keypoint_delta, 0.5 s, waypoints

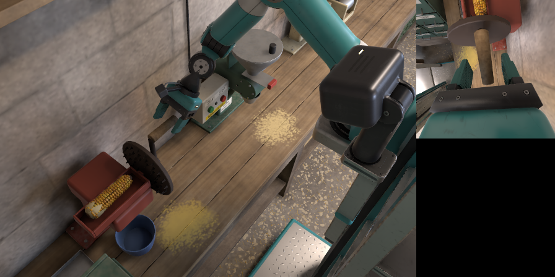R -107 813 689, -51 75 -41, -76 -17 63, 58. Camera 1237, 0 79 61, 100 -1 0

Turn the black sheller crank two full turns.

R498506499471495525529508477
